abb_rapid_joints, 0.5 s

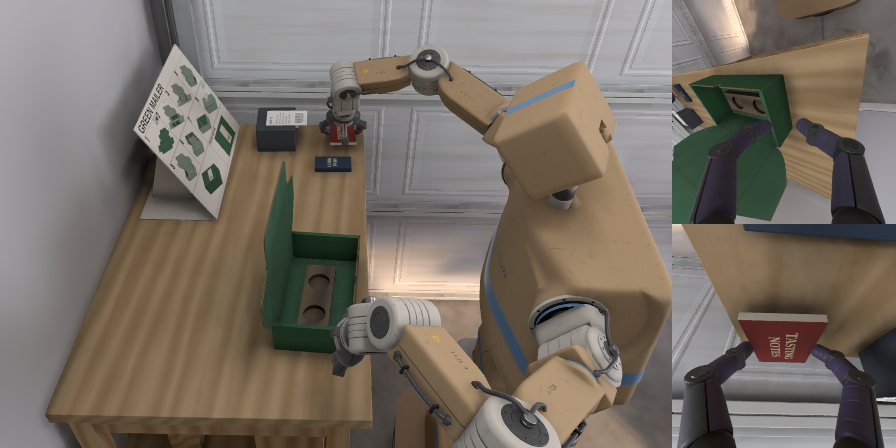R joints 117 45 -133 63 -78 -10 98, 465 -640 852, 7 -58 -81, 99 12 0, 68, tips 0 -44 146, 0 40 146. L joints 136 52 -115 122 -49 22 77, 398 181 951, 22 -50 -84, 13 86 -49, 28, tips 0 22 146, 0 -22 146. Torso joints 365. Base. Camera 352 833 1825, 6 -74 -67, -100 -9 1
T_ROB_R: MoveAbsJ [117.2,45.1,-133.3,62.8,-78.3,-9.6,97.9], vmax, fine, tool0;
T_ROB_R: g_MoveTo 67.9;
T_ROB_R: Set_thumb [0.0,-44.3,146.3];
T_ROB_R: Set_index [0.0,40.2,146.4];
T_ROB_L: MoveAbsJ [136.3,52.1,-114.6,122.3,-48.9,21.7,76.9], vmax, fine, tool0;
T_ROB_L: g_MoveTo 27.8;
T_ROB_L: Set_thumb [0.0,22.4,146.2];
T_ROB_L: Set_index [0.0,-22.0,146.5];
Set_torso [365.3];
Set_base [0.0,0.0,0.0];

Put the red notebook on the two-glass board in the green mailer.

T_ROB_R: MoveAbsJ [121.9,44.3,-132.0,63.7,-83.7,-8.8,97.2], vmax, fine, tool0;
T_ROB_R: g_MoveTo 53.4;
T_ROB_R: Set_thumb [0.0,-30.7,145.1];
T_ROB_R: Set_index [0.0,21.3,143.5];
T_ROB_L: g_MoveTo 28.1;
T_ROB_L: Set_thumb [0.0,22.1,146.2];
T_ROB_L: Set_index [0.0,-22.5,146.7];
Set_base [-0.1,0.0,0.0];
